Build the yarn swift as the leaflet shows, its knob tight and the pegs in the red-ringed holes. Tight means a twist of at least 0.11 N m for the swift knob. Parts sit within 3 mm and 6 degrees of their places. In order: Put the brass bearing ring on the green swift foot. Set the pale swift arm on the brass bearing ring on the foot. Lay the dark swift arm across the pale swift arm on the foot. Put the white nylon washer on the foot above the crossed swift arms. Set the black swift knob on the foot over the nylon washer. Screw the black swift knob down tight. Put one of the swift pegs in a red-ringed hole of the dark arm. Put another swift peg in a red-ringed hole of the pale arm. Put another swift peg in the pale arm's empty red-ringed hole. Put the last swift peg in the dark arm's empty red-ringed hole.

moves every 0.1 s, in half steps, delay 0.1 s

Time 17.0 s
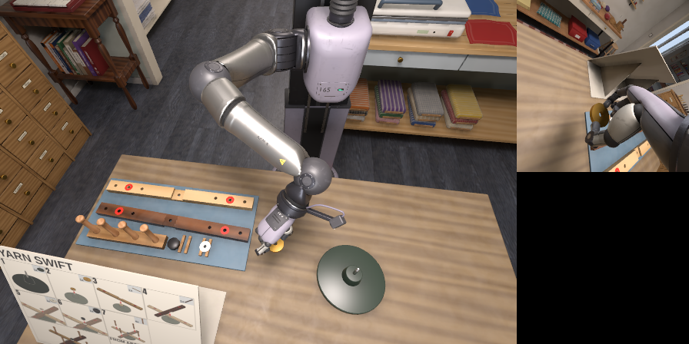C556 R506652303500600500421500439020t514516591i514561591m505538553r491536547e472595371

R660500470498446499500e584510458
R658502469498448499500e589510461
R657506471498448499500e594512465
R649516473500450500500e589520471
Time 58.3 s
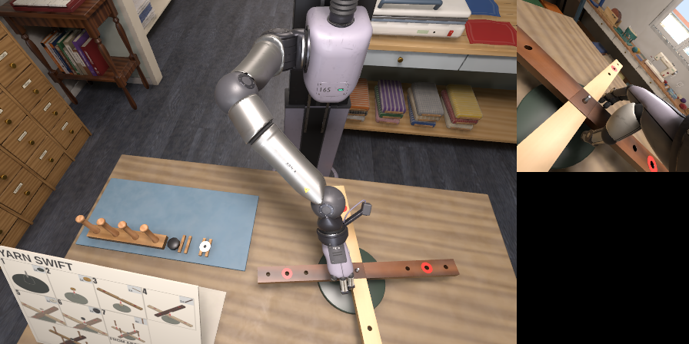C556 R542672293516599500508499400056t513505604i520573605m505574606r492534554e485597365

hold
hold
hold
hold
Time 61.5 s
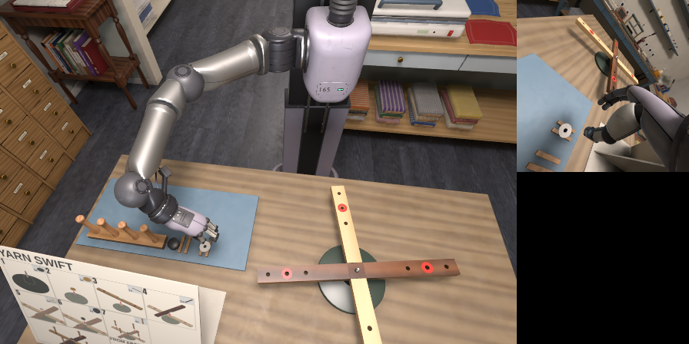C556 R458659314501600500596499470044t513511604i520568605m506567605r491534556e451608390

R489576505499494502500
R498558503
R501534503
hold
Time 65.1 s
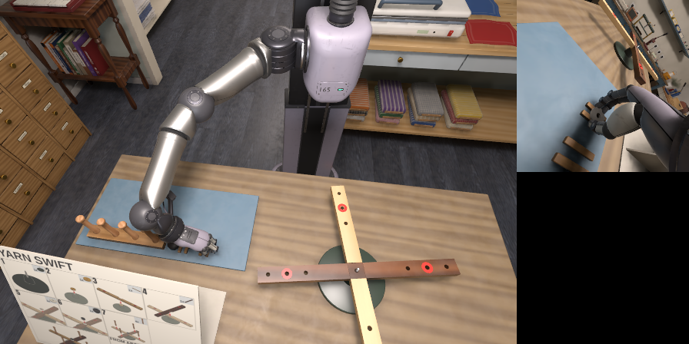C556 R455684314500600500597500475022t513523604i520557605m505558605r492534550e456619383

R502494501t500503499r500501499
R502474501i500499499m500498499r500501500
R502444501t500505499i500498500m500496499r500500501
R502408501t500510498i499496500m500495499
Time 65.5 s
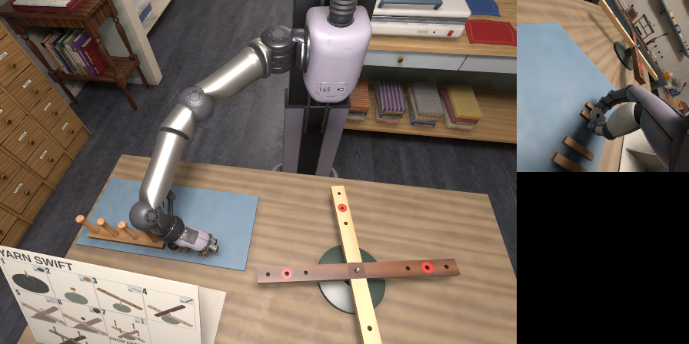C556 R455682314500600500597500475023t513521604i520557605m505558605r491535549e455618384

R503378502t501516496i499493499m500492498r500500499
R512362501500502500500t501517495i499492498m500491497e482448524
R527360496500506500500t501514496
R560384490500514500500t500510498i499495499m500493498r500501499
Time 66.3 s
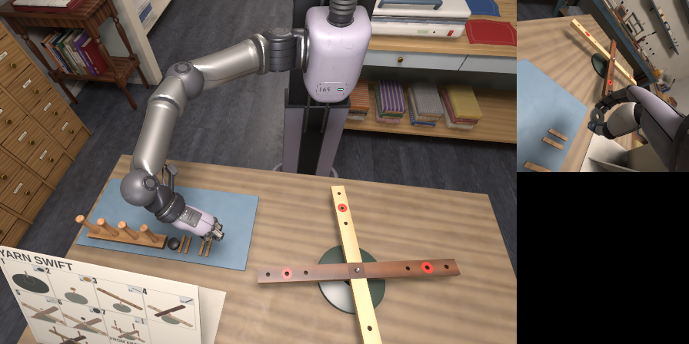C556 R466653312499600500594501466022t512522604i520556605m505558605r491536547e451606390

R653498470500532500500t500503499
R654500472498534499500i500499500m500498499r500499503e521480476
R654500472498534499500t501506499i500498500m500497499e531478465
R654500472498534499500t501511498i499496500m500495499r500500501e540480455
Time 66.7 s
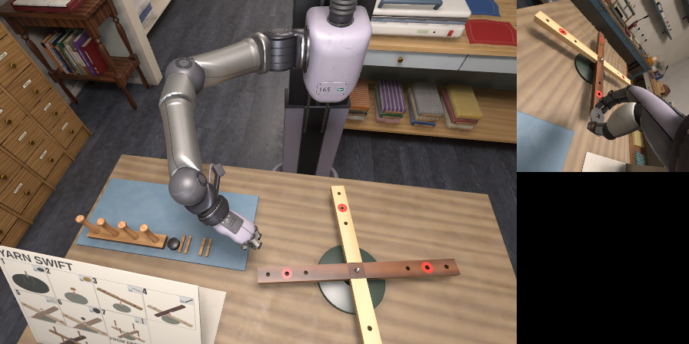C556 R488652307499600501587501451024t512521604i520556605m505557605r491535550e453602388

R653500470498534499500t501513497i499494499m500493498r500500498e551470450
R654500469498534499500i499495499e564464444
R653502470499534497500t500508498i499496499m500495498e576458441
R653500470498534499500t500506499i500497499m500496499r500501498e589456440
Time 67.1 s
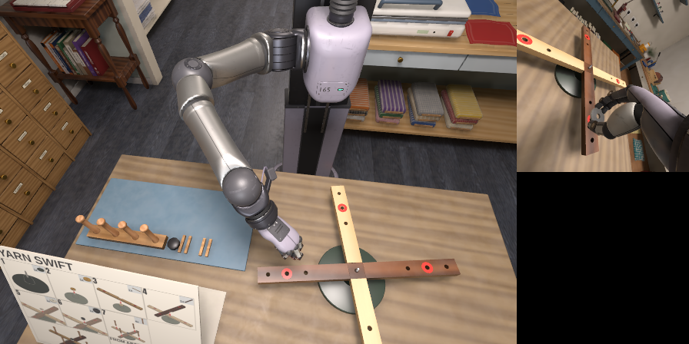C556 R511653302499600501577501436022t513523604i520556605m506558605r492535549e460598381

R653500470498534499500t500504499i500498499r500501500
R650500471498532499500t500503499i500499499m500497499r500500501
R644506472498532499500r500499502
R618524479498526499500m500498499r500499503
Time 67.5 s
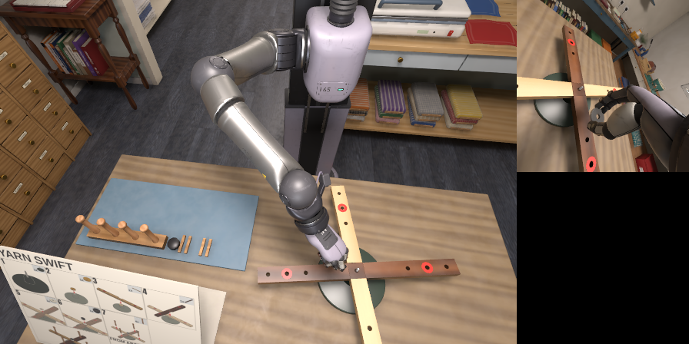C556 R534653297499600501564501423023t513521604i520556605m506557605r492536549e475591371

R589544486498520499500t501508499i499498500m500496499
R553550493t501512497i499496499m500494498r500500499e555512476
R527546496t501515496i499494499m499492497e530518484
R510530500t501513497e511516491
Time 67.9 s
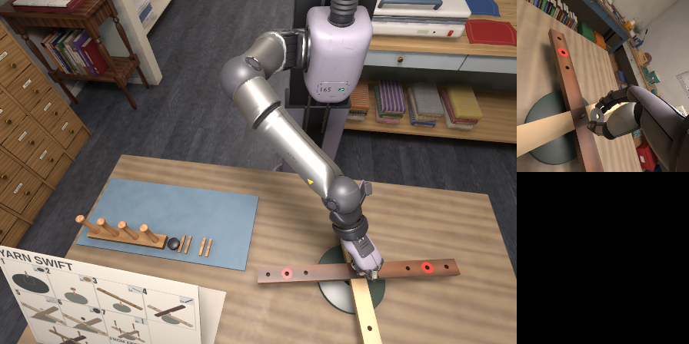C556 R550658294500600501555501416022t513522604i520556605m506558605r492535551e490589365

Rt501510498i500495499m500493498r500501498
Rt500509498i500496499m500494498
Rt500508498i500497499m500495498r500501498
Rt500506499i499499500m500496499r500500499
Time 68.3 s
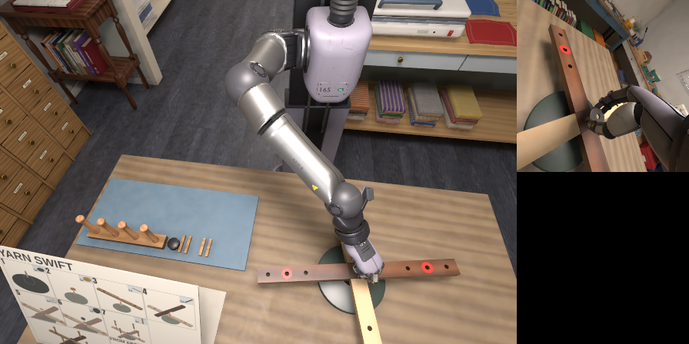C556 R551662294500600500554500416022t513522604i520556605m505557605r492536548e491591364

Rt500504499m500497499r500500501
Rt500503499i499499500r500499502
Ri500499500m500498500r500499503
Rr500499503
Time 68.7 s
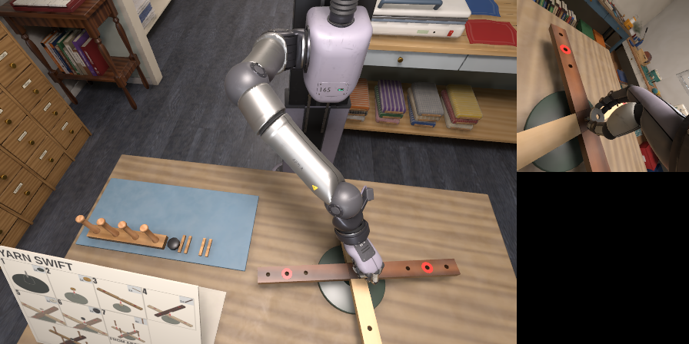C556 R551662294500600500554500416023t513521604i519556605m505557605r492536548e491591364

Rt500506499i500498499m500497499
Rt500507499i500497499m500495498r500501500
hold
Rt500509498r500501498
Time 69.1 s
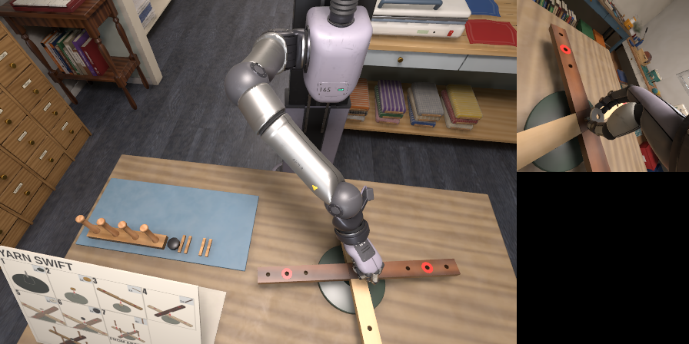C556 R551662294500600500554500416023t513521604i520556605m505557605r492535551e491591364

Rt500508498r500500498
Rt500507499
R503500502t500506499m500496499
R503508502i499498500
R504516505t500505499i499499500
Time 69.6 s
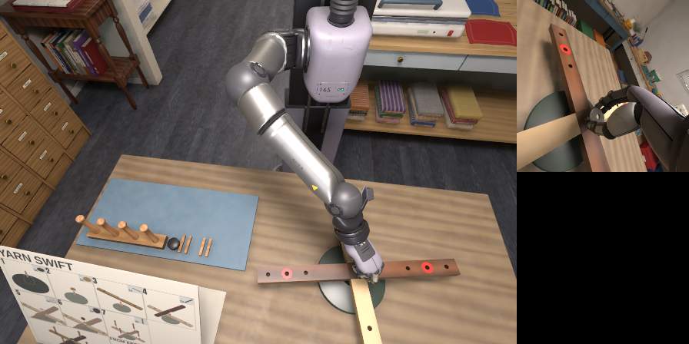C556 R551662294500600500554500416023t513522605i520556605m505557605r492535549e491591364

R504522505t500504499m500497499r500500501
R504522505t500503499i500499500r500499502
R503520502
R503518502t500503500m500498500r500499502
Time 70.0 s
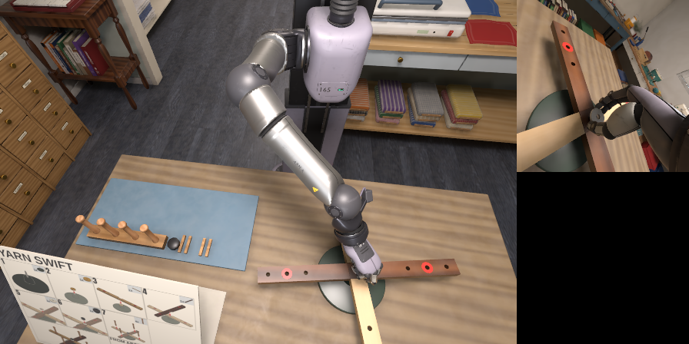C556 R551665294500600500554500416023t513521605i519556605m505557605r492535549e492592364

R502514501t500505499m500497499
Rt500506499
Rt500505499
Rt500503499
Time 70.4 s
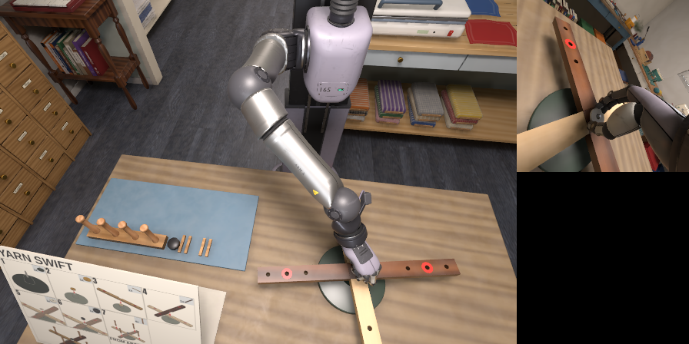C556 R551668294500600500554500416023t513521605i520556605m505558605r492534551e492593363

Rm500498500
Rt500502500i500500499r500500501
hold
Rt500501500i500499500m500499499
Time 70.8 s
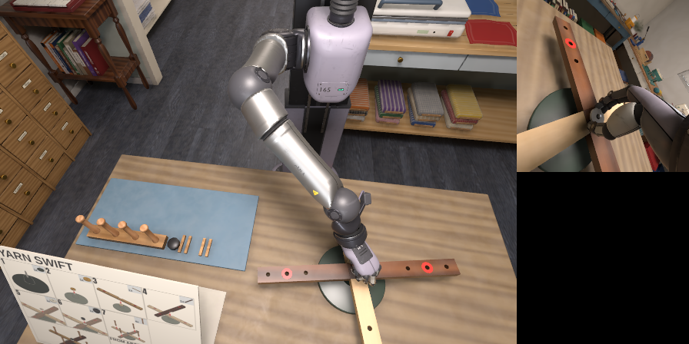C556 R551668294500600500554500416024t513521604i520556605m505558606r492534552e492593363

Rt500499500i500501501m500501500r500500499
Rt500498500i500502501m500502500r500500499
Rt500497500i500504500m500504500
Rt500496500i500505500m500505500
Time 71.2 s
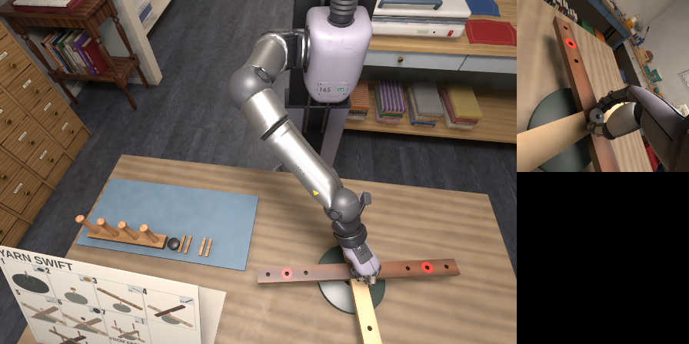C556 R551668294500600500554500416026t513519605i520557606m505559606r492534551e492593363

Rt500493500i500508500m500507500r500500502
Rr500500503
Rr500500503
Rr500500502
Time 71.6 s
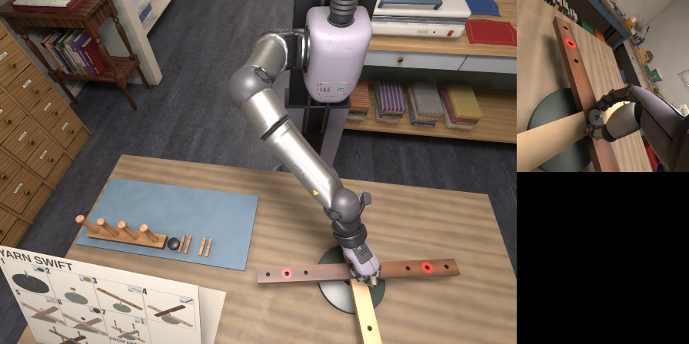C556 R551668294500600500554500416041t513513605i520566606m506566606r492534553e492593363

hold
Rr500500501
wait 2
R496474502500502500500
R488450504500504500500t500496500i500504500m500504500
R457432510500510500500
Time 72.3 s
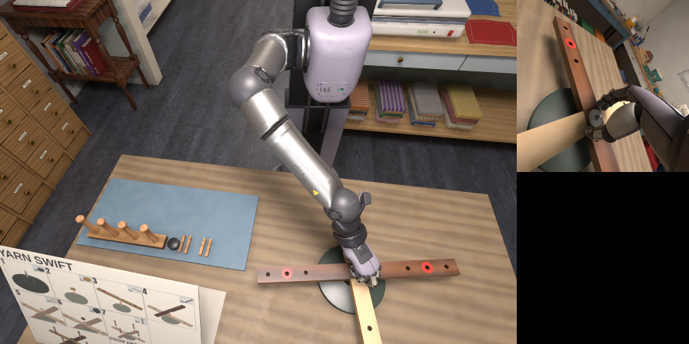C556 R551667294500600500554500416042t513512605i520566606m506567606r492534555e492593363

R423434518499516502500e440454539
R389450524499522502500e421458548
R368466527500526500500
R359480530502528501500
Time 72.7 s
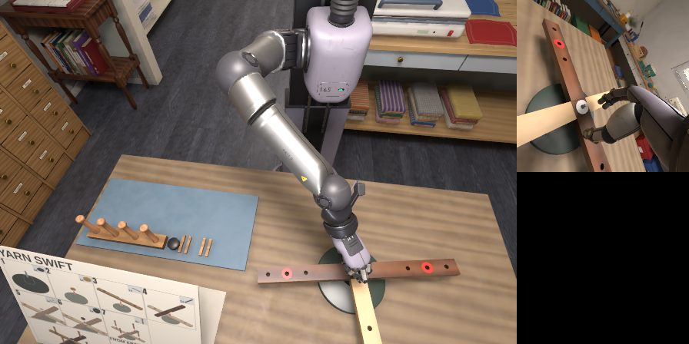C556 R542658296500600500548500412049t512508605i520570606m506570606r492534555e485586368

R354488530502530501500
R355490532502530501500e416486567
R353492531500530500500
R353492531500530500500
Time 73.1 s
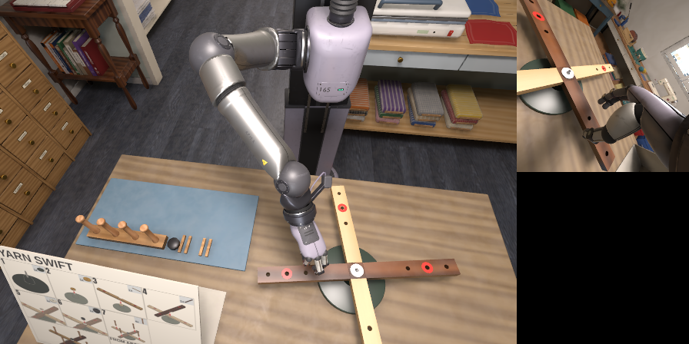C556 R520656300500600500534500406050t512508605i520570606m506570606r492534555e472582378

R353492531500530500500
R353492531500530500500e431512574
R356492531502530501500e434518573
R353492531502530501500e439524572
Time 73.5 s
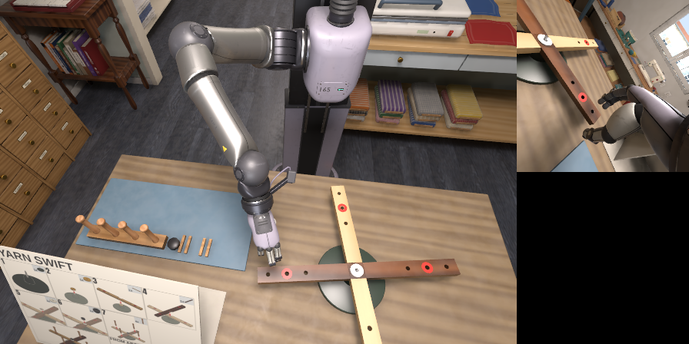C556 R497654304500600500519500402050t512508605i520570606m506570606r492534555e460582389

R354490530502530501500e443530570
R353492531500530500500e449532569
R354492530500530500500e455532566
R353492531499530502500e460534562
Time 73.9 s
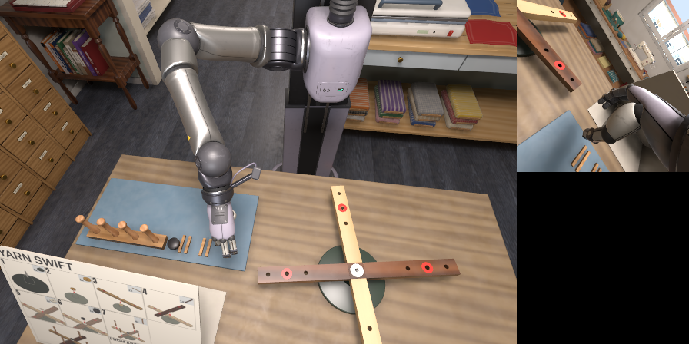C556 R475653309500600500503500400050t512508605i520570606m506570606r492534555e451586400

R354492530501530503500e466538554
R354498530501530503500e470540548
R357510529502530501500e478534540
R376536527500526500500e483534525
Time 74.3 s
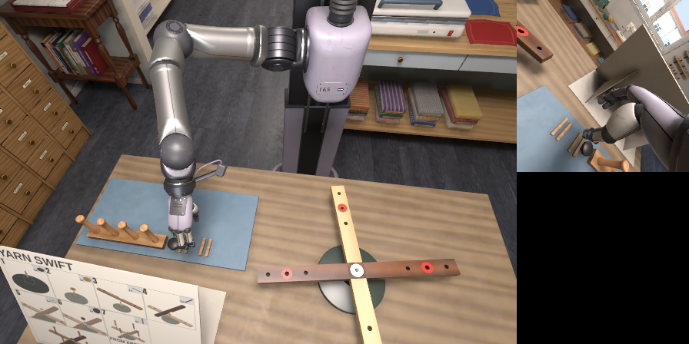C556 R452652313500600500488500401050t512508605i520570606m506570606r492534555e445592409

R399560521500520500500e489532509
R432580515500514500500e493530496
R461584508
R482574505
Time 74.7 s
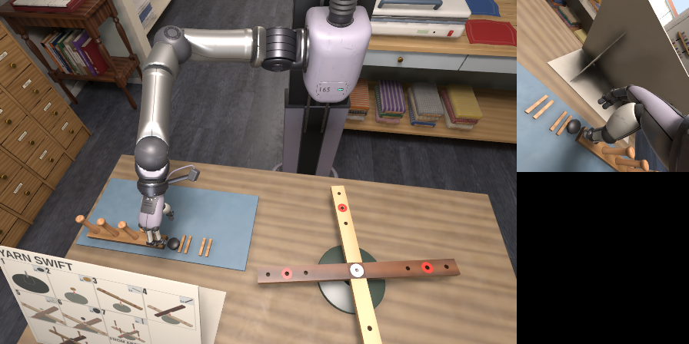C556 R435659316500600500476500403050t512508605i520570606m506570606r492534555e443596411

R495556504
R501534503
hold
hold
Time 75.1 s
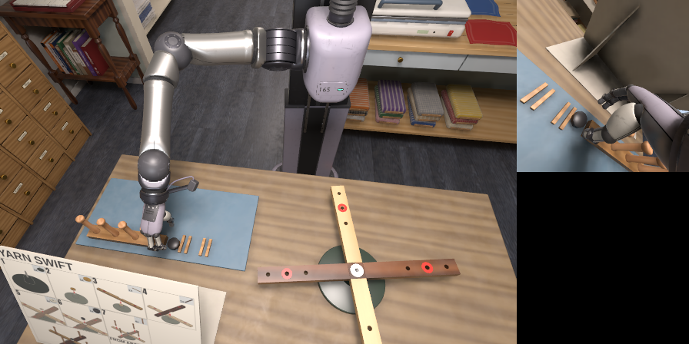C556 R433670317500600500474500403050t512508605i520570606m506570606r492534555e443598409

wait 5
R503498499
hold
hold
R501498498
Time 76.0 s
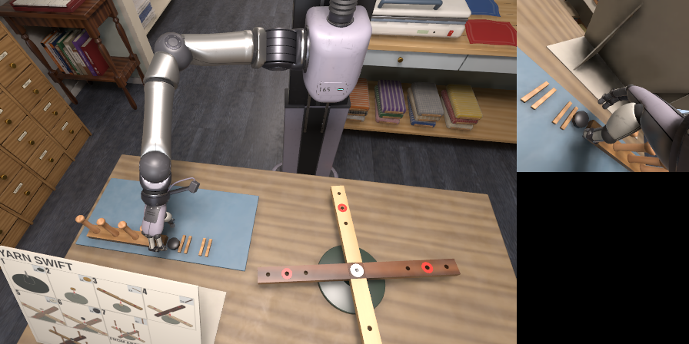C556 R433670317500600500474500403050t512508605i520570606m506570606r492534555e443598409

hold
hold
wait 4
R504518501
R506538502
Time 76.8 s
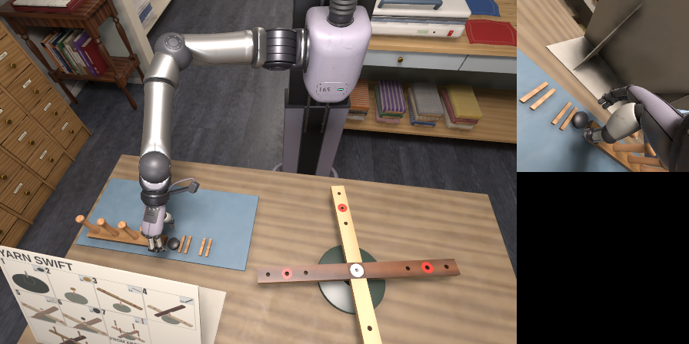C556 R433670316500600500474500403050t512508605i520570606m506570606r492534555e444598408

R506556502
R504562501
R504554501
R502542501
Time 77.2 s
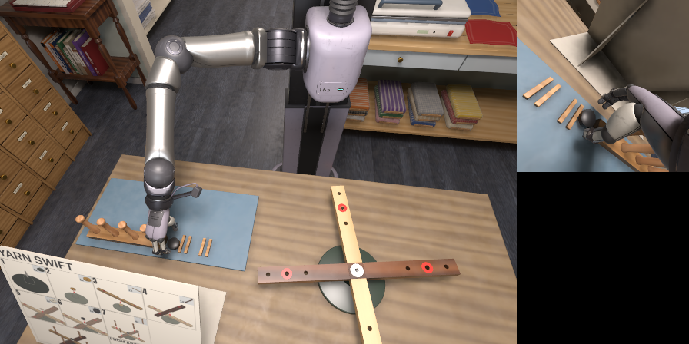C556 R433677317500600500474500403050t512508605i520570606m506570606r492534555e444599406

R503526502
hold
hold
R502500501t500504500i500497500m500495500
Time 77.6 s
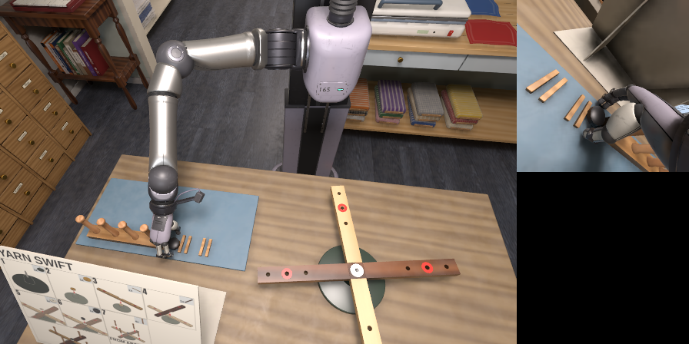C556 R433683317500600500474500403050t512508605i520570606m506570606r492534555e445600403

Rt500505500i500496500
Ri500496500m500494500
Rt500504500i500495500m500494500
Rt500504500i500495500m500494500
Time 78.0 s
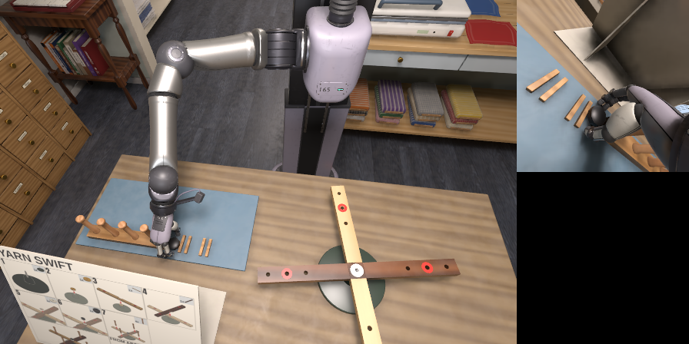C556 R433683317500600500474500403042t513512605i520567606m506566606r492534555e445600403

Rt500504500i500494500m500494500
Rt500505500i500494500m500494500
Rt500505500i500494500m500494500
Rt500500499i500493499m500499499
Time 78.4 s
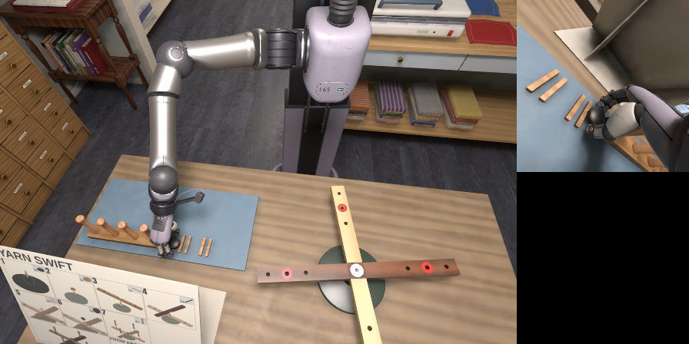C556 R433683317500600500474500403031t513516605i520560606m506559606r492534555e445600403

Rt500502500i500498500m500497499
Rt501520495i499492497m499490496r500500499
Rt503535487i498486495m499484493r500500497
Ri498485494
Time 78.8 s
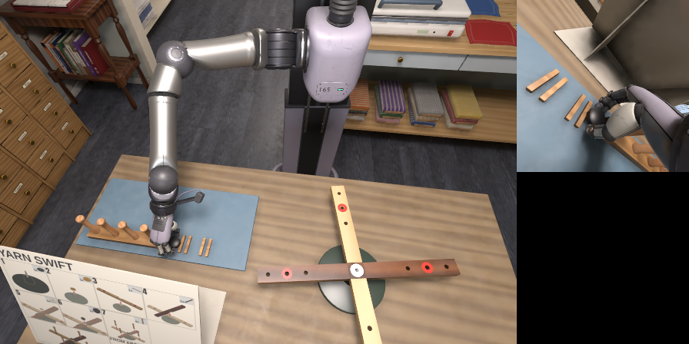C556 R433683317500600500474500403028t512517605i520557606m505557605r492534555e445600403

Rt504532488i498484495m500484493
Ri498482494r500500498
Rt504532487i497482494m499483492r500500498
Rt505533486r500500498
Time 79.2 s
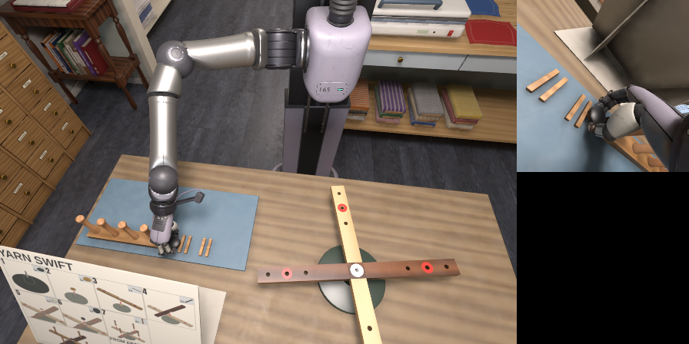C556 R433683317500600500474500403024t512519604i521556605m506556605r492534552e445600403

Rt505534486r500500498
Rt505534485i497481493m500482492r500500498
R502496501t505535485i498480493r500501498
R502480501t505536484r500501498
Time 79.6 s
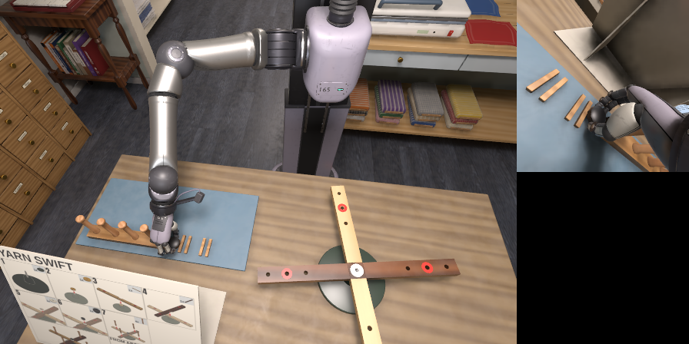C556 R433683317500600500474500403024t512520604i520557605m504556605r492534550e445600403

R502460501t505537483i497479492m499481491
R503436499r500501499e492490526
R504418501t505538482i496478492m500481491r500501499e491488535
R504398501t505539481i497477491e490486539
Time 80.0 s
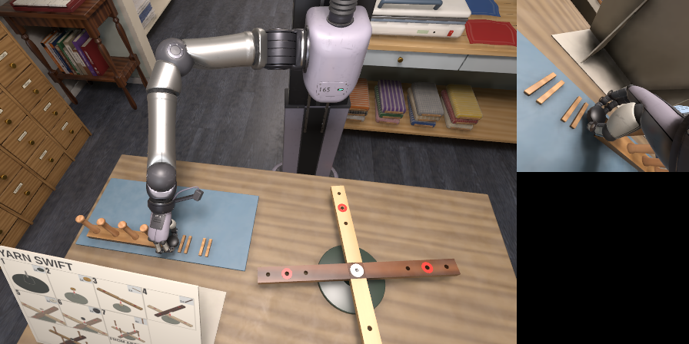C556 R433679316500600500474500403023t512520604i520557605m502555605r492535548e445599405

R503384502m501481491e491484538
R503384502t506540480e494484534
R503396502t506541479m499480490e497486527
R503420502
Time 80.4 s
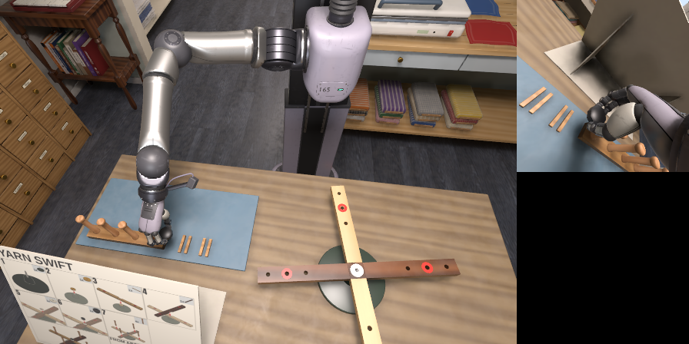C556 R433663316500600500474500403023t513520604i519557605m502554605r492536547e443597411

R503442499i498475490
R502466501
Rt503539479i498474489
R502492501
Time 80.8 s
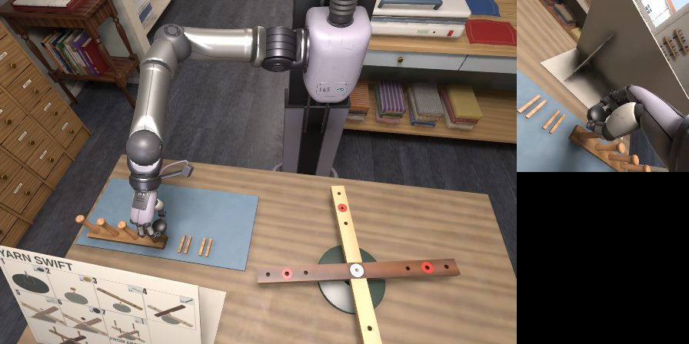C556 R433653316500600500474500403022t515521604i518558606m499552604r492536547e443595413

Rt501539480
Ri490473488m504487493
Rt508534483i487472487
Rm505485492
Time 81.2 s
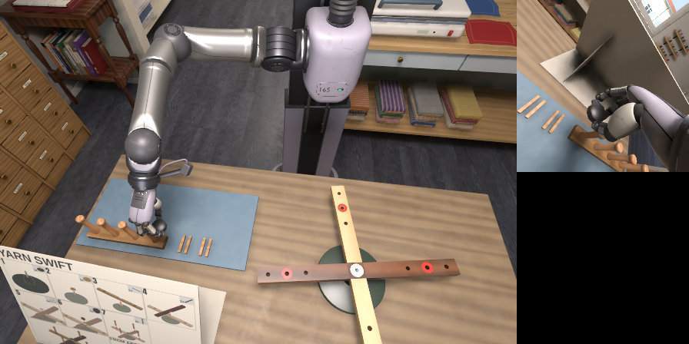C556 R433652317500600500474500403015t507526602i528557605m500550603r492536547e443595413

Rt512533483m504488494 B501505502
Rm503493496 B502515505
Rm503495498 B504526508
R511494498501500503500t506536481m501499500 B506536511
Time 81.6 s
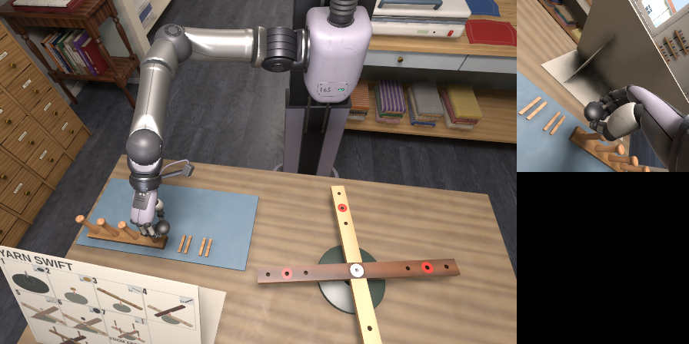C556 R435652316501600500475500403015t512524603i520560606m504543601r492536547e446595412

Rt504536481m501500501 B508546514
Rt503521488i499486495m499490495 B509554516
Ri499485494m499488494 B509561519
R503498502t499490508i502503503m500503505r500498509 B510565520
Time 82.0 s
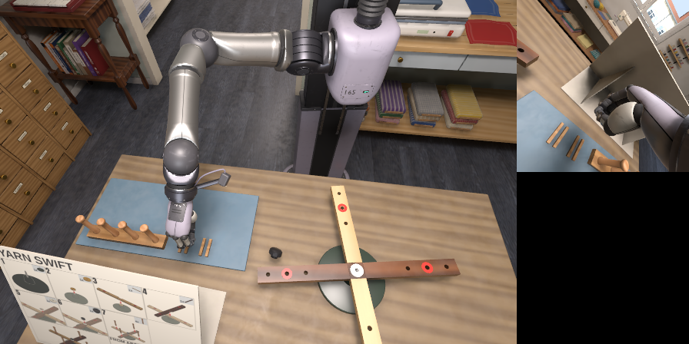C556 R459652307500600500479500402000t514542597i518546602m505542601r492536547e465595404

R503498502t498491507i502501502m501504506 B497482494
Rt498493505i502499501m501505506
Rt498498502i500495500r500500502
Ri500495500
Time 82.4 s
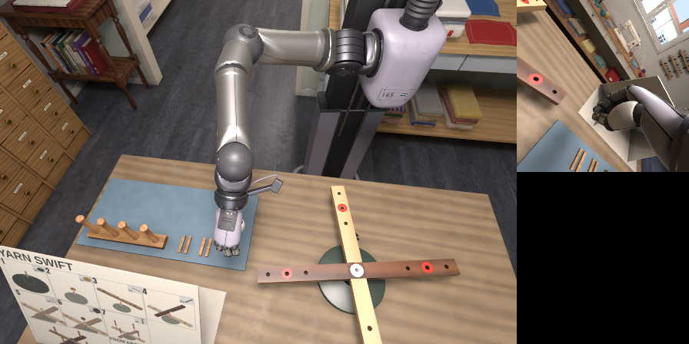C556 R478646301494600500481499402000t514537603i520548605m505541604r492534555e470595401

Rt499501500m500499500
Rt501518491i497490495m499492495r500500498
Rt503532480i495482490m498485490
Rt505537473i494479488m498483488r500500497
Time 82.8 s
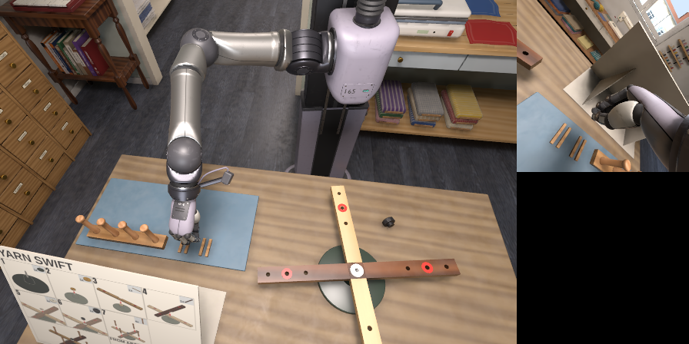C556 R461650309499600500479499402000t514538604i520545606m505539604r492534555e465594405

Rt505533475i495480489m498486490
Rt506526479i495483490m498492493r500500498
Rt504518485i497487492m499496496r500500498 B499500500
Rt504516487m498496497r500500498
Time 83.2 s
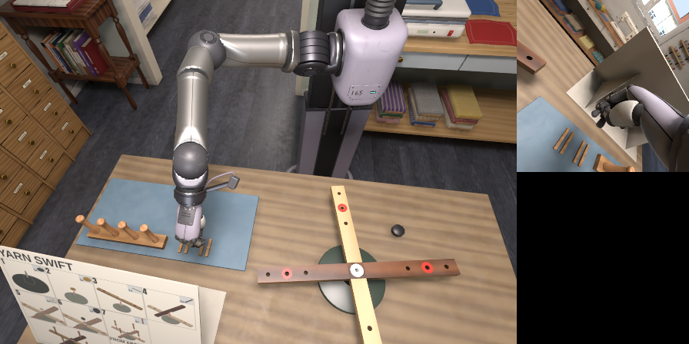C556 R461652307500600500479500402000t513555595i519538602m504529597r492534552e467595404

Ri498489492m498497497r500500498
Rt504515488i499489492r500500498
Rt503515489i500489492m498498497r500501498
Rt502511493i501492494m498500499r500501498 B500500502
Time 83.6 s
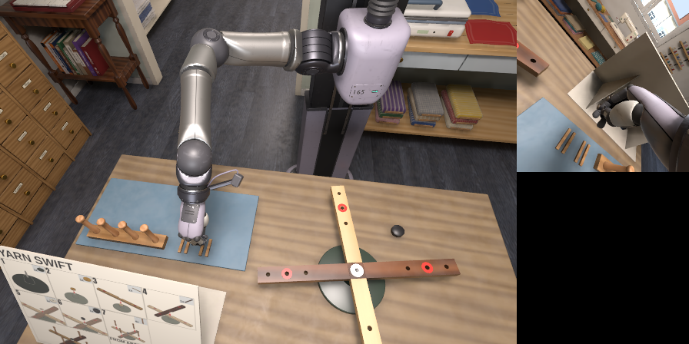C556 R461652308500600500479500402000t513555595i517537601m503529596r492534550e467595404

Rt500505499i503497497m499503501r500501498 B498499509
Rt500498503i505501499m499509505r500501498 B495498521
Rt498491506i506505500m498511505r500501498 B492497534
Rt495481508i504508502m497511505r500501498 B489496546
